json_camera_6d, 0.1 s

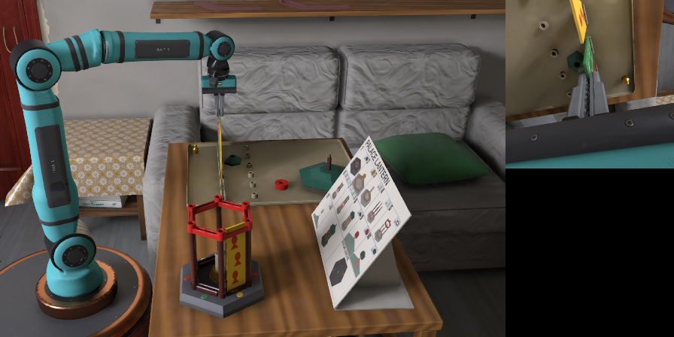R -110 -187 1917, -1 89 46, -100 4 -9, 3. Base. Camera 931, 0 -89 -46
{"arm": {"position": [-0.110, -0.187, 1.917], "rotation": [0.095, 0.459, -0.883, -0.995, 0.036, -0.088], "gripper": 0.003}, "base": [0.000, 0.000, 0.000]}

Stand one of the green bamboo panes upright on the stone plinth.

{"arm": {"position": [-0.110, -0.231, 1.895], "rotation": [0.095, 0.459, -0.884, -0.995, 0.036, -0.088], "gripper": 0.000}, "base": [0.000, 0.000, 0.000]}
